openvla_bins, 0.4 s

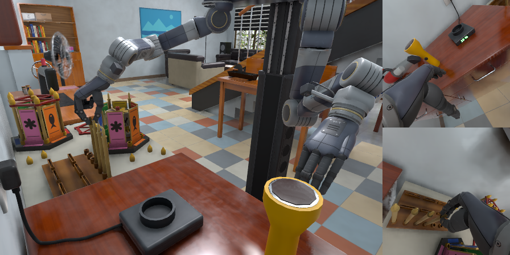R -320 -26 741, -4 93 35, -95 8 -32, 4, tips 16 35 124, 24 55 126, 6 55 125, -10 40 66, -22 39 59. L 264 111 508, -1 93 37, 78 -23 59, 96, tips 15 12 123, 21 -106 124, 4 -106 125, -13 -107 122, -28 -104 102. Base. Camera 1181, 1 -93 -37

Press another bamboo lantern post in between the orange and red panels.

128 128 128 128 128 128 0 128 131 127 128 127 128 128 127 128 128 128 128 128 128 128 128 128 128 128 128 128 255 128 128 128 128 128 128 128 128 128 128 128 128 128 128 128 128 128 128
